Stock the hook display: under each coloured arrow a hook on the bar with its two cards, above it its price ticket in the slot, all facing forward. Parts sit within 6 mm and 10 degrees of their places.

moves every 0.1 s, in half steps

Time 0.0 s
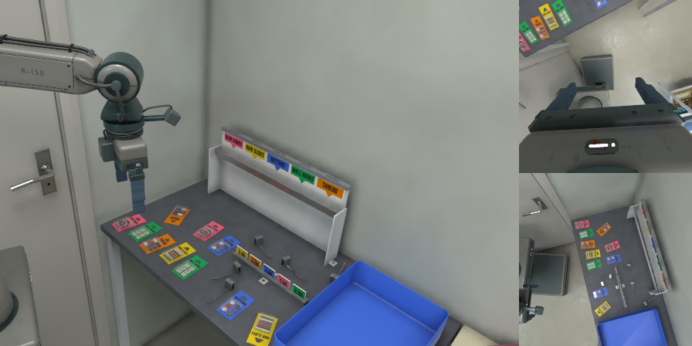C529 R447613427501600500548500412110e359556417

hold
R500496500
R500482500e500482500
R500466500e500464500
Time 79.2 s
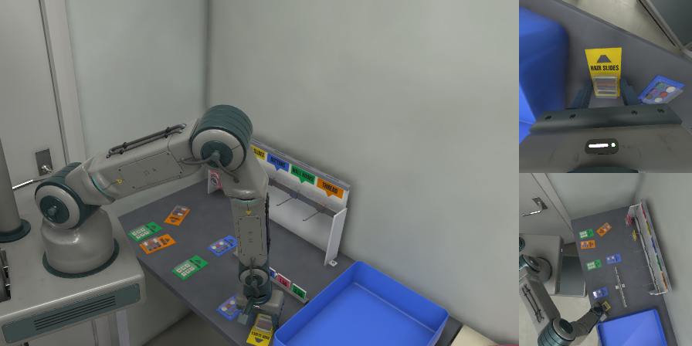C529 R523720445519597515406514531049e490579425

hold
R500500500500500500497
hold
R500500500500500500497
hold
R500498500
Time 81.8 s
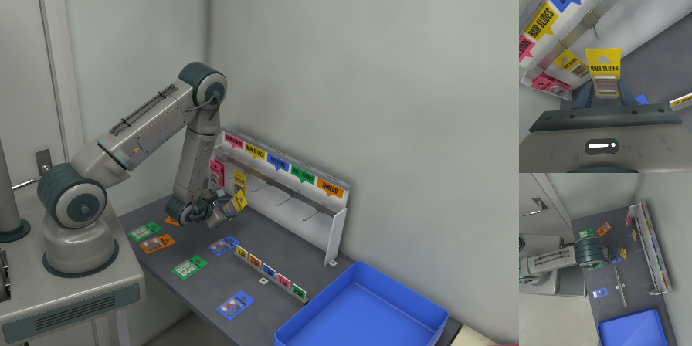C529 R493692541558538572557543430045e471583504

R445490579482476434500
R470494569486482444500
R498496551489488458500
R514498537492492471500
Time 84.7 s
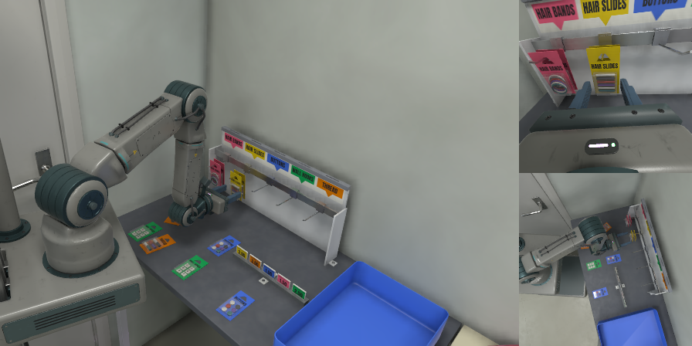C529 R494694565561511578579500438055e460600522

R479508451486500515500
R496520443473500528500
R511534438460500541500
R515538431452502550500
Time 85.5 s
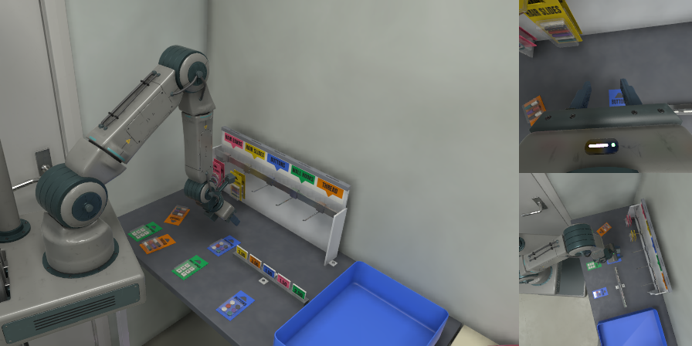C529 R495705539536581546574506433055e462571502

R496508447437508547500
R487500456434506544500
R483496463434504541500
R479506473437504540500
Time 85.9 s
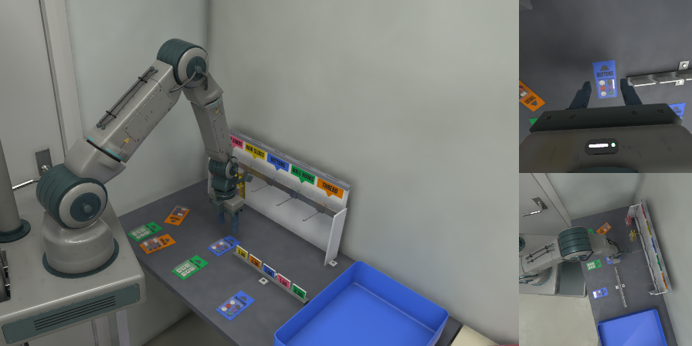C529 R493706528507600500570495429055e462569499

R484520480441502536500
R490530489457500527500
R494530494475500517500
R496518495489500507500
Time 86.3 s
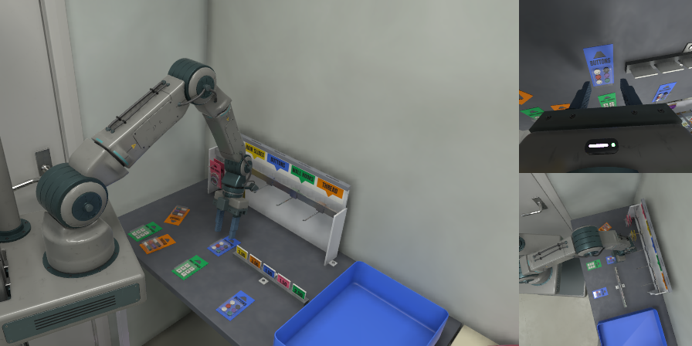C529 R491711525487594468571486431055e467583508

hold
hold
hold
R502512501
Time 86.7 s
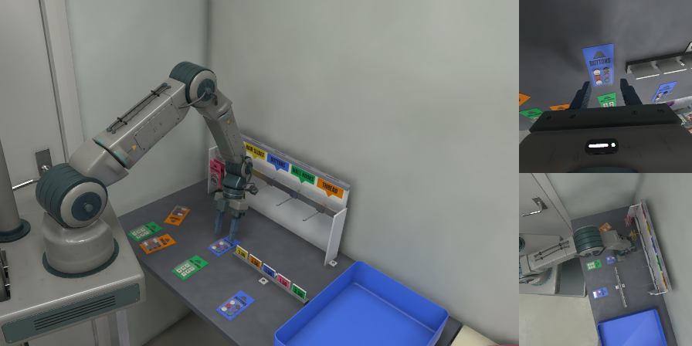C529 R491712525487593466571485431055e467584509

R499522502
R499528502
R500530500502500501500
R500528500
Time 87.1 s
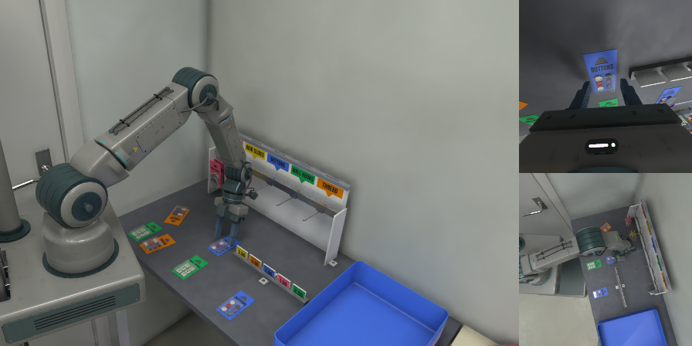C529 R491717525486593466571486431055e468588510

R500524500500500500497
R499514502500500500496
hold
R500504500500500500497
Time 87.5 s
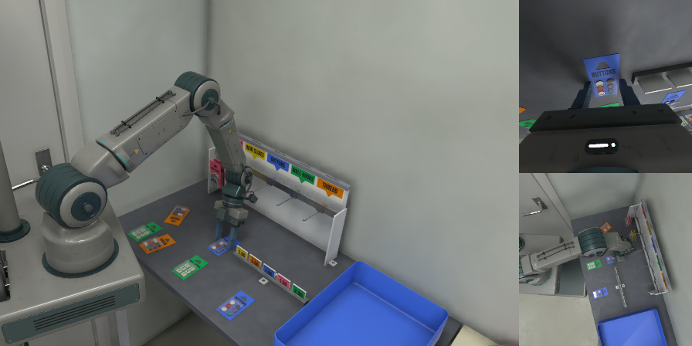C529 R491720525486593467571486431050e469590511

hold
R500504500500500500497
hold
hold
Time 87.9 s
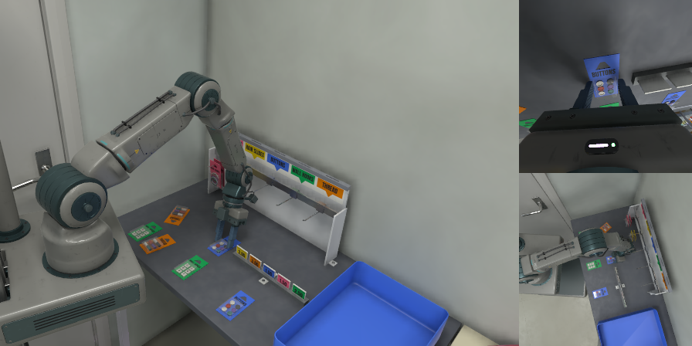C529 R491720525485593467572487431046e469590511

R501502498
R501488498
R500472500502500497500
R500458500515500491497
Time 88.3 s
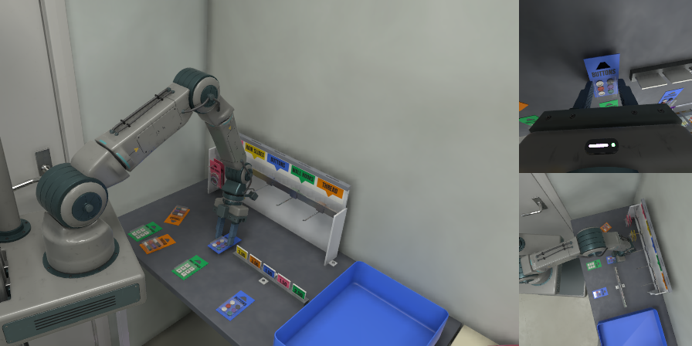C529 R491716525487594469571487431045e468588510

R503454499530502483496
R507460500547502475509
R507466504561500468497
R512468508565498461496
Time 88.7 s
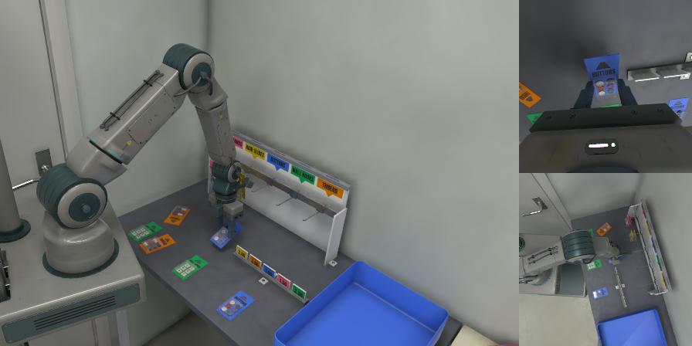C529 R492708526507600506570500428044e465571498

R517464511564498455509
R521460518561498449497
R524454522557500444500
R529448525553504439509
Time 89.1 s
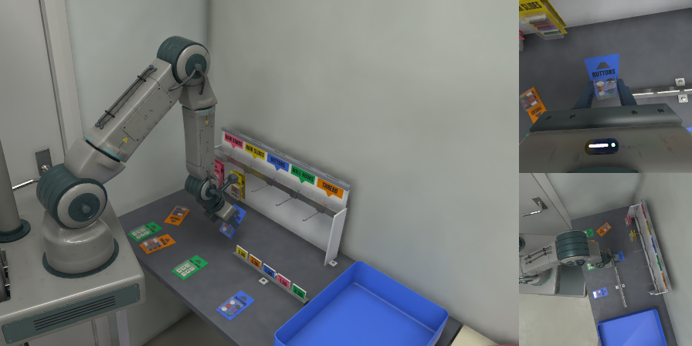C529 R497699529542577547571504430043e463566495

R535444527549510438500
R539450532544512442500
R542460538538510451500
R537478538528506468500
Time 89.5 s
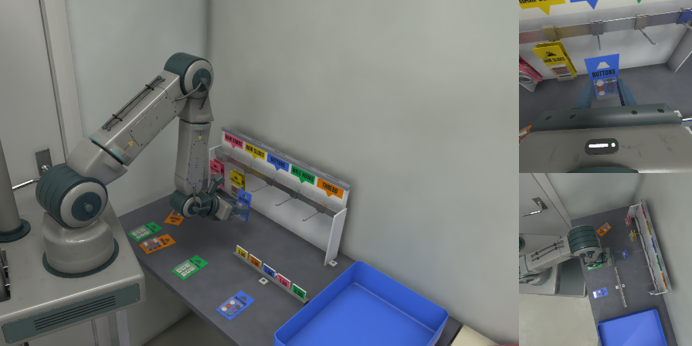C529 R504689536569539561567500426044e465577505

R530492531516502482500
R517498518
hold
R500500500502500501500
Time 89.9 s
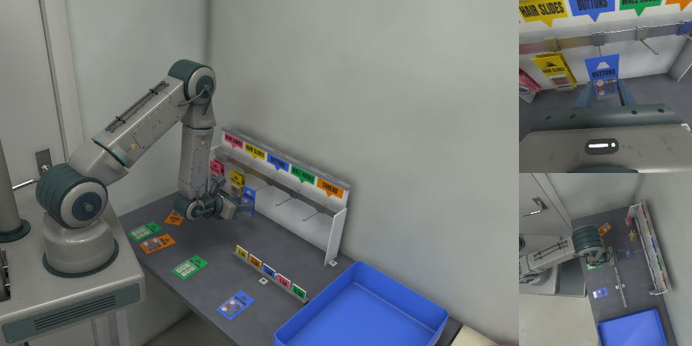C529 R507689540571532563566500425044e466582508

R500500500
hold
R501500503
R506500509501500498500
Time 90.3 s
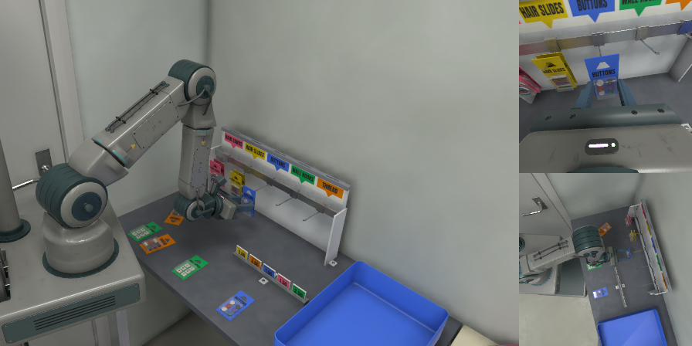C529 R508689540571532563566501425044e466582508

R515504517
R520508520502500497500
R524510522503500495500
R524508525505500496500
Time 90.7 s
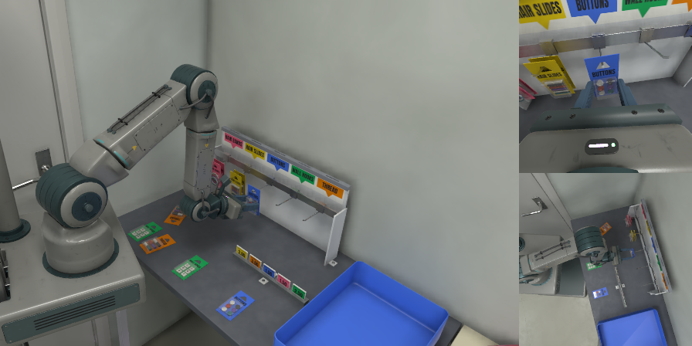C529 R512690545571529564566500425044e467585509

R527504529505500496500
R527502529505500496500
R528502527505500496500
R522504521
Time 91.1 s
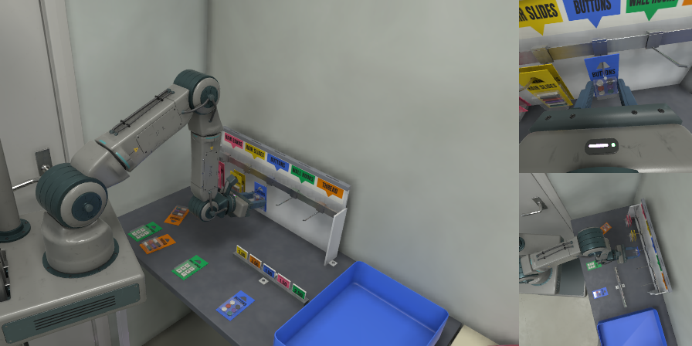C529 R518691551572524565566501425044e469589510

R513508513
R506506506
hold
hold
hold
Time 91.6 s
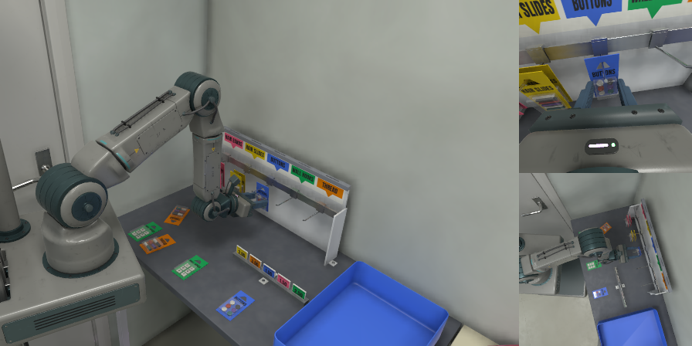C529 R519692552572524565566501425044e469590511

R500500500500500500511
hold
hold
hold
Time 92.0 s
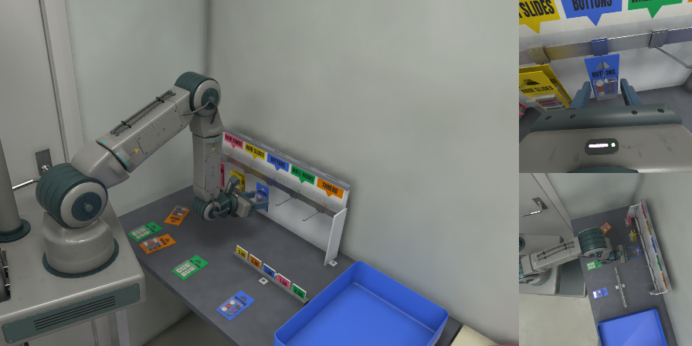C529 R519692553572524565566501425055e469590511

R494498494
R483496482
R473498464496502502500
R470502446486504510500
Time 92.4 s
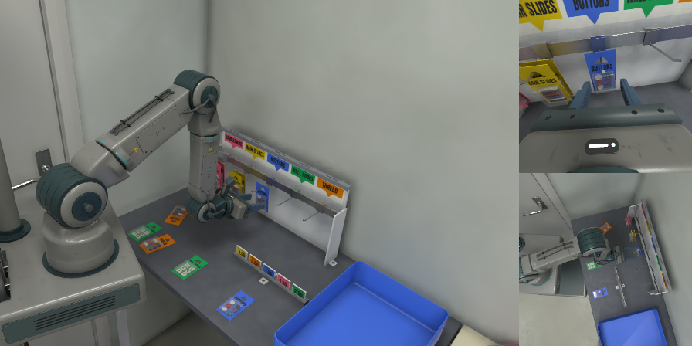C529 R515692547572527563566501425055e469589510

R475506427473506521500
R483510411458508533500
R487516397448508541500
R488518388443504545500
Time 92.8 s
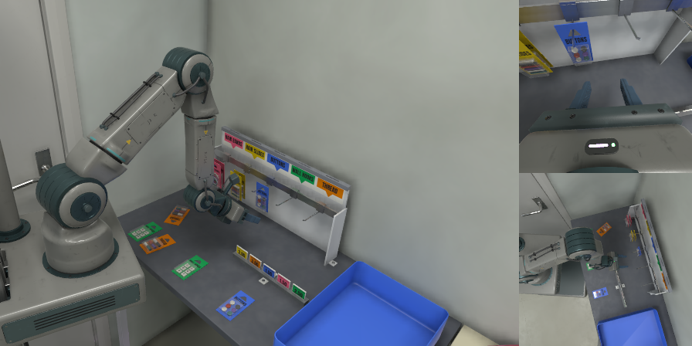C529 R512694527564562545563491423055e465573502

R486518384445500546500
R485516382449498546500
R482514382454498547500
R482512382458496547500
